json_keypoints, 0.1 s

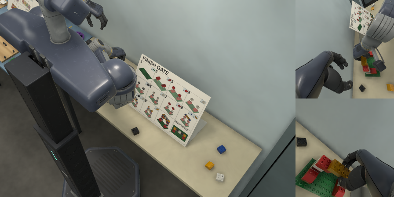R 411 187 118, 5 -11 -99, 100 3 4, 27, tips 14 26 124, 23 68 125, 6 68 125, -10 43 56, -22 42 50. L 405 319 311, 0 0 -100, -50 87 0, 42, tips 15 -18 125, 24 -75 125, 6 -75 125, -10 -41 66, -21 -39 59. Base. Camera -324 -727 1328, 44 41 -80, 68 -73 -1
{"right": {"points": [405.5, 200.4, 237.3, 387.5, 186.3, 117.2, 434.5, 187.8, 119.2], "thumb": [14.2, 25.8, 123.9], "index": [23.1, 67.8, 124.6], "middle": [6.2, 67.9, 124.7], "ring": [-10.0, 43.4, 55.6], "little": [-21.8, 41.6, 50.4]}, "left": {"points": [404.6, 318.7, 431.2, 389.4, 345.6, 311.2, 420.0, 292.0, 311.3], "thumb": [15.5, -18.4, 124.8], "index": [24.1, -75.4, 125.4], "middle": [6.3, -74.9, 125.4], "ring": [-10.0, -40.6, 65.8], "little": [-21.4, -38.7, 59.1]}, "base": [0.0, 0.0, 0.000]}

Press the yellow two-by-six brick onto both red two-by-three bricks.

{"right": {"points": [406.1, 201.1, 237.8, 385.4, 186.1, 117.8, 436.4, 187.8, 119.6], "thumb": [14.1, 23.2, 123.9], "index": [23.0, 70.3, 124.6], "middle": [6.1, 70.4, 124.7], "ring": [-10.1, 43.7, 55.4], "little": [-21.4, 41.6, 50.4]}, "left": {"points": [405.8, 319.5, 430.9, 390.5, 346.6, 310.9, 421.3, 292.6, 310.9], "thumb": [15.4, -18.5, 124.8], "index": [24.0, -75.7, 125.4], "middle": [6.2, -75.5, 125.4], "ring": [-10.1, -40.3, 65.1], "little": [-20.6, -38.8, 59.0]}, "base": [0.1, 0.0, 0.000]}
